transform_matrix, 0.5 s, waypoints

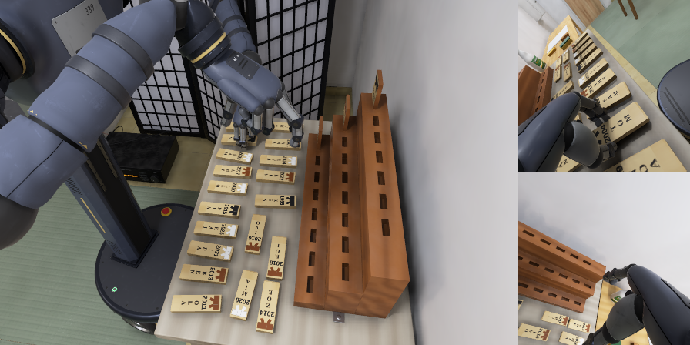R 541 -102 1205, 0 -1 -100, 100 0 0, 96, tips 15 -12 123, 24 105 124, 6 106 125, -10 40 67, -21 39 59. L 342 230 822, 2 -1 -100, -21 98 -1, 30, tips 15 -25 124, 24 -70 125, 6 -70 125, -10 -40 61, -21 -40 55. Base. Camera 708 -489 1585, -27 60 -76, 93 36 -5
right matrix: 0.000 1.000 -0.003 0.541 1.000 0.000 -0.005 -0.102 -0.005 -0.003 -1.000 1.205; gripper: 0.096; thumb: 0.015 -0.012 0.123; index: 0.024 0.105 0.124; middle: 0.006 0.106 0.125; ring: -0.010 0.040 0.067; little: -0.021 0.039 0.059
left matrix: -0.978 -0.206 0.025 0.342 -0.206 0.978 -0.008 0.230 -0.022 -0.013 -1.000 0.822; gripper: 0.030; thumb: 0.015 -0.025 0.124; index: 0.024 -0.070 0.125; middle: 0.006 -0.070 0.125; ring: -0.010 -0.040 0.061; little: -0.021 -0.040 0.055
base: 0.000 0.000 0.000

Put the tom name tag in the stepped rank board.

right matrix: 0.000 1.000 -0.002 0.540 1.000 0.000 -0.003 -0.102 -0.003 -0.002 -1.000 1.205; middle: 0.005 0.106 0.125; ring: -0.010 0.040 0.066
left matrix: -0.932 -0.205 0.299 0.380 -0.198 0.979 0.052 0.211 -0.303 -0.010 -0.953 0.903; gripper: 0.015; thumb: 0.018 -0.054 0.114; index: 0.022 -0.056 0.121; middle: 0.005 -0.055 0.119; ring: -0.010 -0.040 0.058; little: -0.021 -0.041 0.051
